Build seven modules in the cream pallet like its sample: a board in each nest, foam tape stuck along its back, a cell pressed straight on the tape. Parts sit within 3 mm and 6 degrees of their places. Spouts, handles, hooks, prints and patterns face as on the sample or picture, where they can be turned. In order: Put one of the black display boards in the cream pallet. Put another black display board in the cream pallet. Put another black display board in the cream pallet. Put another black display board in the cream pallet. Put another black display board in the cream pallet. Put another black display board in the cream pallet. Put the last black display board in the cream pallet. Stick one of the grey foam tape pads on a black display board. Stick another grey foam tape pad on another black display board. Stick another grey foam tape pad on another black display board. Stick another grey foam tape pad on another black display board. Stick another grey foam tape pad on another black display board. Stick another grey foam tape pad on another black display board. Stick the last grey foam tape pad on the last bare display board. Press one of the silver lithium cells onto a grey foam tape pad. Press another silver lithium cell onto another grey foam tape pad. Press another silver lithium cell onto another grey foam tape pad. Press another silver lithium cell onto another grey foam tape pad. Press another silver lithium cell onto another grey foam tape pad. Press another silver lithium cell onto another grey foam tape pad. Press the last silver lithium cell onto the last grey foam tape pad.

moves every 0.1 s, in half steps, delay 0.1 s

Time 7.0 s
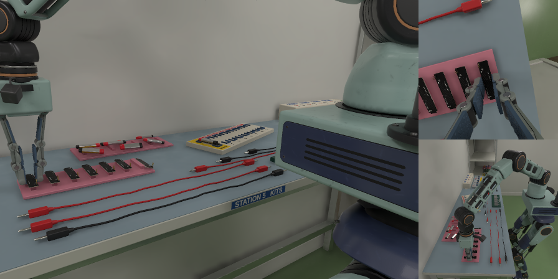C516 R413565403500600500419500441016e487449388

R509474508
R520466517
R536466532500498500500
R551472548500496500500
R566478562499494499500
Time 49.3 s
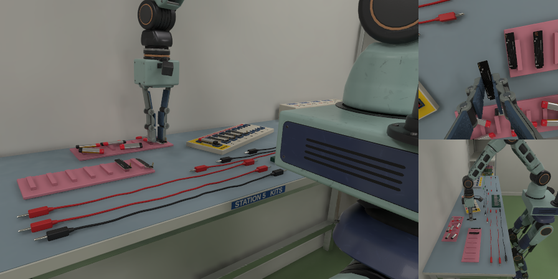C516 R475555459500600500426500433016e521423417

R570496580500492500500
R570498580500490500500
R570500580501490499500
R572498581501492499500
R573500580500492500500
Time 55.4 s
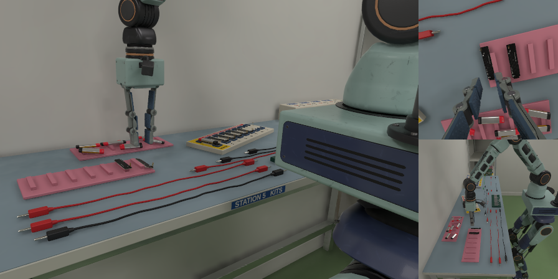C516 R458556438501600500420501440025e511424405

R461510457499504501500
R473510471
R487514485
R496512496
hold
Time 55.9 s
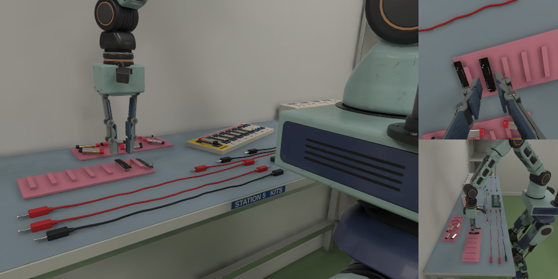C516 R452559431500600500419500441025e507426402

R500500500
hold
hold
R500506500
R501512499
R501518499
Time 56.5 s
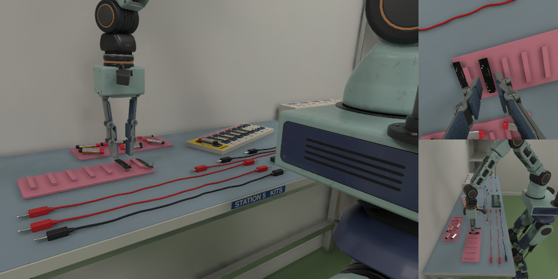C516 R452560431500600500419500441025e506427402

R503522500
R500522500
R500516500
R500510500
R500506500
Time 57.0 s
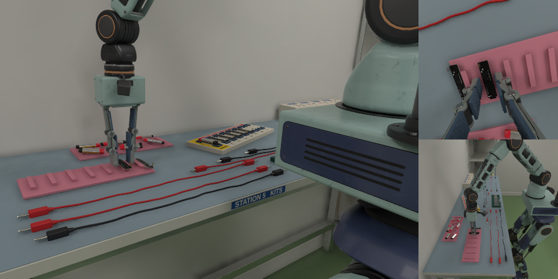C516 R452565431500600500419500441025e505430403

hold
hold
R500500500500500500486
hold
hold
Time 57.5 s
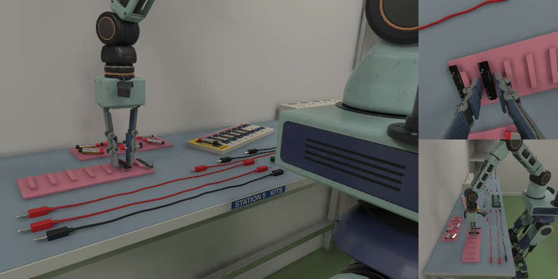C516 R452565431500600500419500441016e504430403

hold
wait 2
R500498500
R500492500
R501486501
R509476511
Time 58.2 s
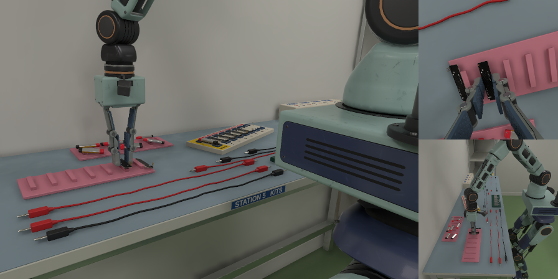C516 R452563431500600500419500441016e505429403

R520470522500498500500
R536474541500496500500
R549482559500496500500
R559486571500494500500
R566488578500494500500
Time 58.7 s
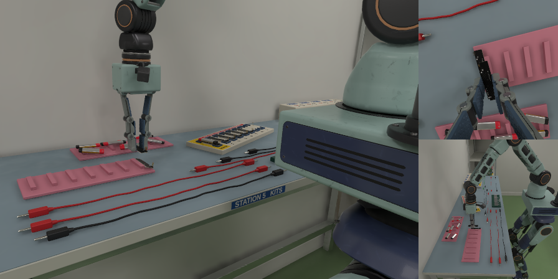C516 R463557443500600500421500439016e514424409

R569490581500494500500
R570492583501492499500
R569494581501492499500
R570496583501492499500
R570498583500492500500
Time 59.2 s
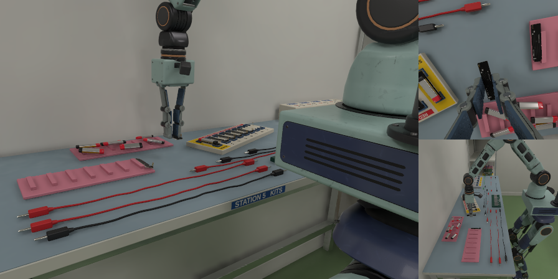C516 R482555465500600500426500433016e525423420

R570498583500490500500
R569498581501490499500
R569498581501492499500
R570498583500492500500
R569500581501492501500
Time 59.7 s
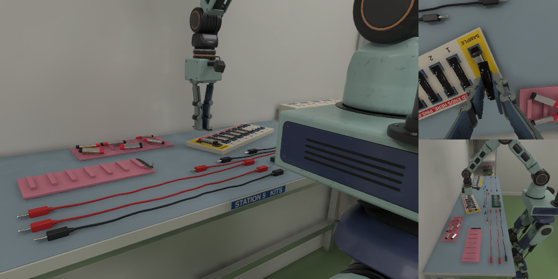C516 R504555490500600500432500426016e536427431

R569500581503492500500
R569502581501492499500
R570502583500492500500
R569504581500492500500
R569504581503492500500
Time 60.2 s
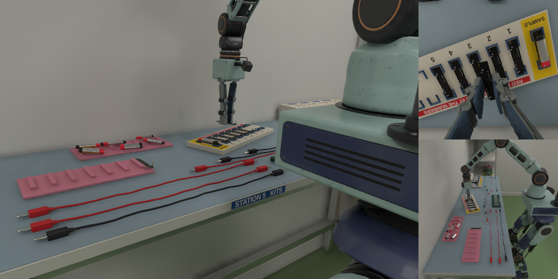C516 R521555510500600499438499422016e546435443

R567506580503492500500
R560508573501494499500
R553508563500496500500
R543510550503496500500
R533510538503496500500
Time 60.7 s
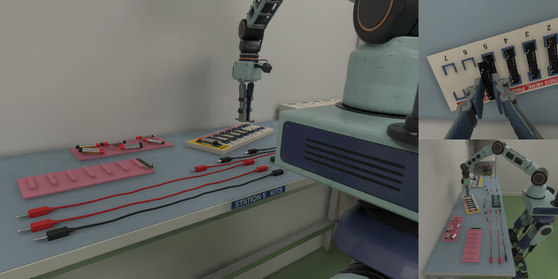C516 R538558529500600500442500418016e555447452

R517512522
R507512510
R501508501
R500502500
hold
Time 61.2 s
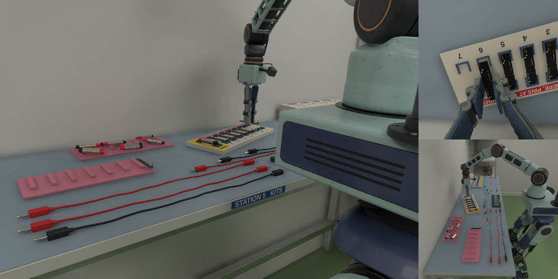C516 R539560531500600501443501418016e556450453

hold
R500508500
R500516500
R500522500
R500522500
R500516500
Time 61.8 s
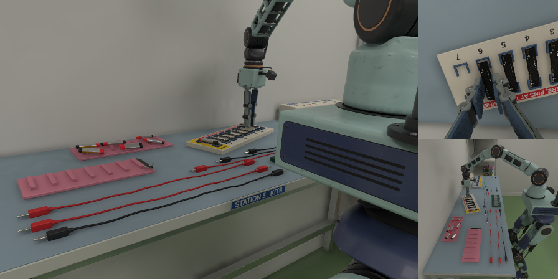C516 R539564531500600500443500418016e555453454

R500508500
R500504500
hold
hold
R500500500499500501510
R500500500499500501509
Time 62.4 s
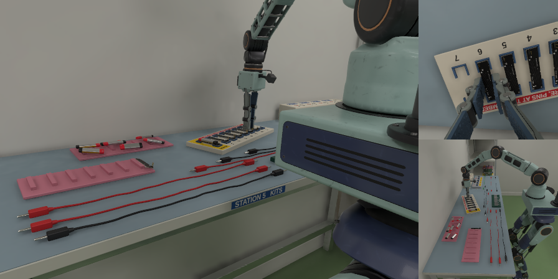C516 R539565531500600500443500418016e555454455

hold
hold
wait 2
R500498500
R500490500
R496480493
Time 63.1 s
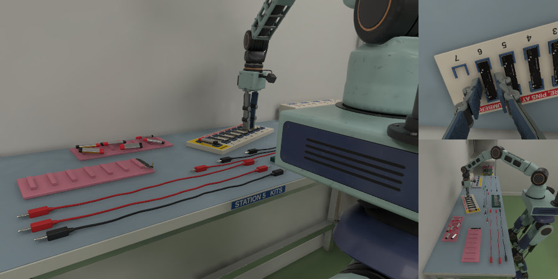C516 R539564531500600500443500418025e556453454

R490472485
R477470469500502500500
R464476448497504503500
R451482430496506504500
R444486420496508504500
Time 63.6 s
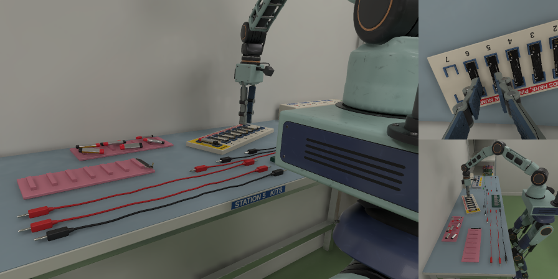C516 R532557520498600499441498420025e553441448

R438488412494508506500
R440490410494508506500
R441492412494508506500
R438494412492508506500
R438496412492510506500
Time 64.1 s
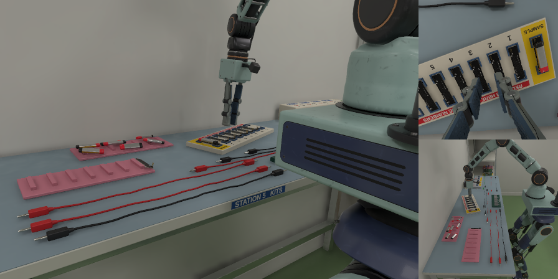C516 R516555498493600496435492424025e548429438

R440498413493510507500
R440498413493508507500
R440498413492510506500
R438498412492510506500
R438500412493508507500
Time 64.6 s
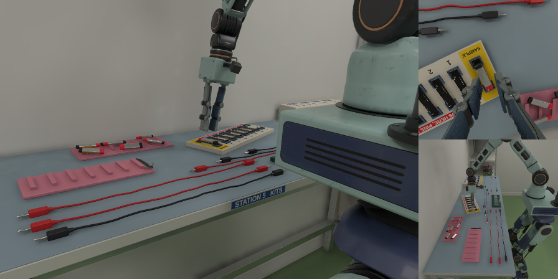C516 R498555472486598490429483432025e543422430

R441500414493508507500
R441502412492510506500
R440504410493508504500
R441504414493508504500
R444506420493508504500
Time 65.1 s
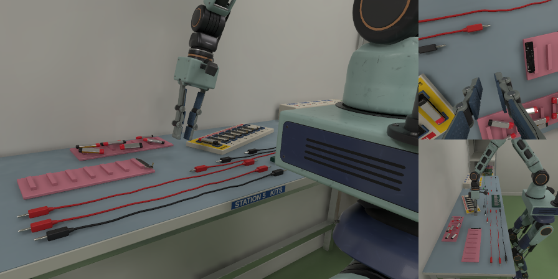C516 R481555448480597486424475439025e537418423

R451508430494506506500
R460508441496504504500
R468510452
R477512469499502501500
R490514485
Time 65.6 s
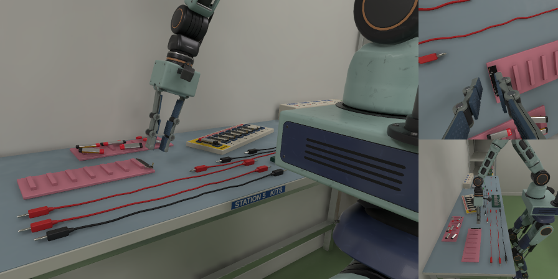C516 R471557434477596484423472443025e531419420

R499510496499500501500
hold
hold
hold
R500506497
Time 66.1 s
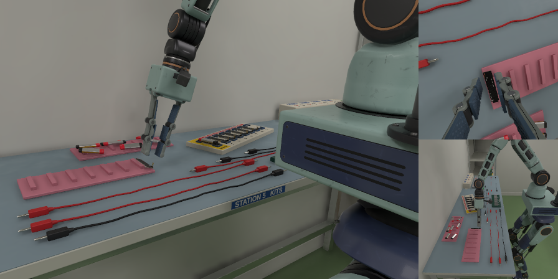C516 R470559433476596484423471443025e531420421

R500514494
R500522489
R500524486499500501500
R498522490
R497518497
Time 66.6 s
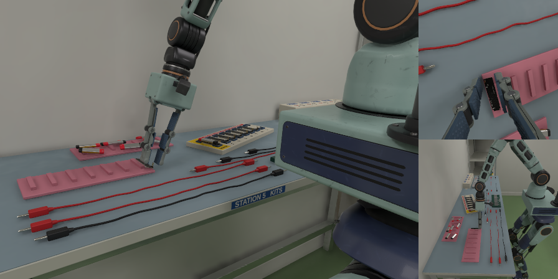C516 R470565431476595483423470443025e529423423

R496514499
R499508499
hold
R500500500
R500500500500500500487
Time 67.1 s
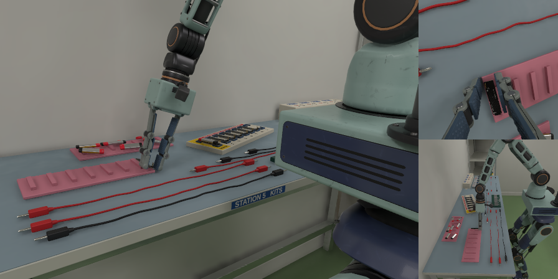C516 R470566430476595483423470443025e528424424

hold
R500500500
hold
hold
R500500500500500500495
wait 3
R500496500501500499500
R500494500503500494500
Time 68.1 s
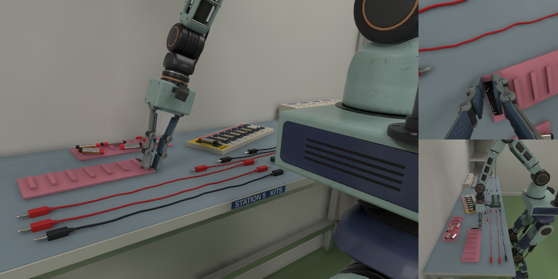C516 R470566430476596483423471443016e528424424

R500492500504500490500
R497492500508500489500
R494492497513500484500
R491492494513500481500
R487494493514500480500
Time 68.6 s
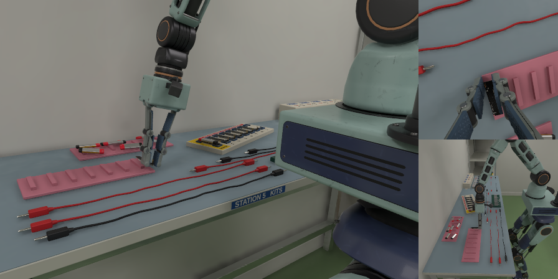C516 R468564430488599491420485442016e519421411

R487498493514500483500
R487502493511500486500
R490504496507500490500
R493504499506500494500
R496504499
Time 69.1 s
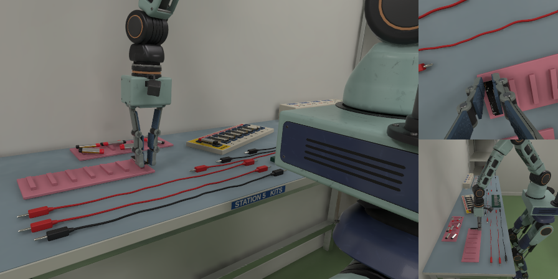C516 R466564429499600499419499441016e509423401

R499504499
R500504500500500500510
R501502501500500500509
R500500500
hold
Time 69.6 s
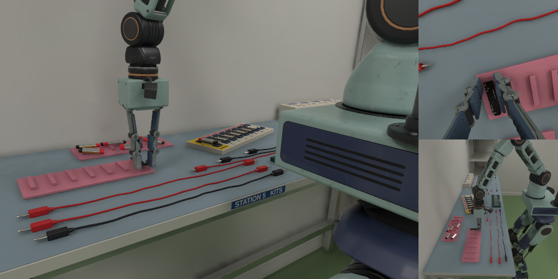C516 R465565429500600500419500441025e509424400

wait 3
R499494501
R497490503
R493488510
R489490517
R483494523
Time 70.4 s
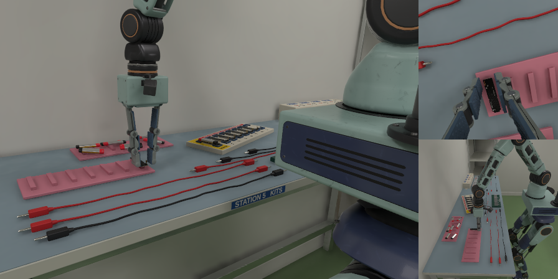C516 R464563430500600500419500441025e509423401

R482498524
R483500523
R487502516
R493502510
hold
